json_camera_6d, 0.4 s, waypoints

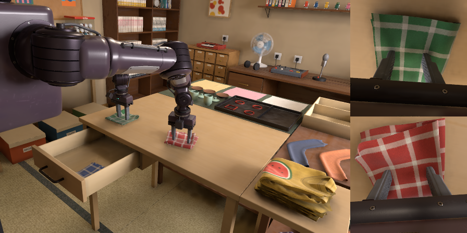R 28 99 1135, -2 86 51, 94 19 -29, 59. L -271 -3 1326, -2 90 44, -83 -27 50, 46. Base. Camera 1332, 6 -92 -39
{"right": {"position": [0.028, 0.099, 1.135], "rotation": [0.342, -0.472, 0.813, 0.940, 0.187, -0.287], "gripper": 0.059}, "left": {"position": [-0.271, -0.003, 1.326], "rotation": [-0.563, 0.358, -0.745, -0.826, -0.266, 0.497], "gripper": 0.046}, "base": [0.000, 0.000, 0.000]}

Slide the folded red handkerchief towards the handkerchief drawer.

{"right": {"position": [0.002, 0.098, 1.139], "rotation": [0.380, -0.460, 0.803, 0.925, 0.197, -0.324], "gripper": 0.060}, "left": {"position": [-0.278, 0.002, 1.320], "rotation": [-0.406, 0.395, -0.824, -0.913, -0.209, 0.350], "gripper": 0.046}, "base": [0.000, 0.000, 0.001]}
